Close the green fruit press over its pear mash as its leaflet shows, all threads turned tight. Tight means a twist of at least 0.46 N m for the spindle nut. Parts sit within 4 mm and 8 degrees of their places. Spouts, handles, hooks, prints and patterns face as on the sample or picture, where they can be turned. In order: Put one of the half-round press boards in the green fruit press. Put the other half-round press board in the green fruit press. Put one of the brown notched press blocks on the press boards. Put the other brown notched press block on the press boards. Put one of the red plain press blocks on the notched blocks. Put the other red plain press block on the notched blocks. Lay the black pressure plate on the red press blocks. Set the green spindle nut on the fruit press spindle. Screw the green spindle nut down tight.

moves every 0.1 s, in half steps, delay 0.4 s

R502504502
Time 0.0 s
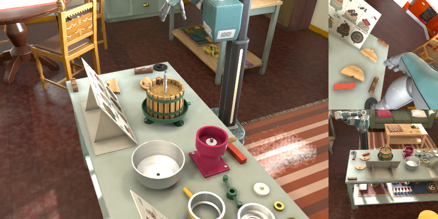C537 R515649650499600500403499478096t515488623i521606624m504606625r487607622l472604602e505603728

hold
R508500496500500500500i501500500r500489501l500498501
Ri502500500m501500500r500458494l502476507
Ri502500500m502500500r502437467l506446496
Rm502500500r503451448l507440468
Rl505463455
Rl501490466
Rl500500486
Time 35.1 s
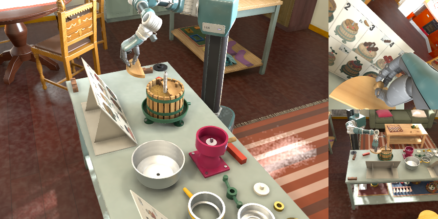C537 R464679583495600506404497471008t515531624i524555626m506553625r490543556l478542551e477626671

R563512445502498502500
R538518468
R518518490
hold
hold
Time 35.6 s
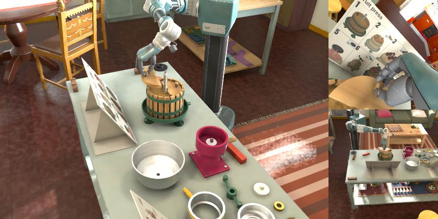C537 R484680561493599510405496468008t515531624i524555626m506553625r490543556l478542551e499630649

R504500504
hold
hold
R506502506
R508504508500498498500
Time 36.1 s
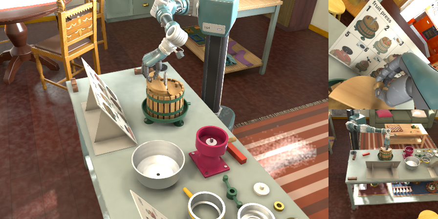C537 R488683556492599510405496468008t515531624i524556626m506553625r490543556l478542551e506633644

R512506508
R512506508
R514508506502498500500
R514508506
R514508508500498500500
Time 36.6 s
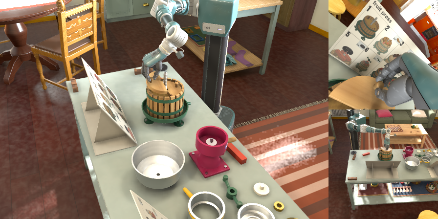C537 R488683556492599510405496468008t515531624i524555626m506553625r490543556l478542551e505633645

R514508508500498498500
R510510506
R508512504
R506512504500498500500
R506512504t502520493m500494497
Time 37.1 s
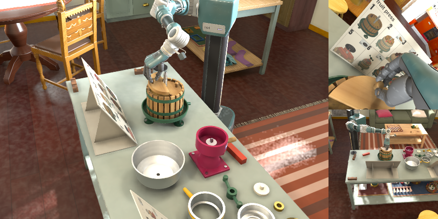C537 R491685557492599511406496466008t515531624i524555626m506553625r490543556l478542551e505633645

R506510502500496500500
R506508500500494500500
R506508500500492500500
R506508500500492500500
R506508500500492500500
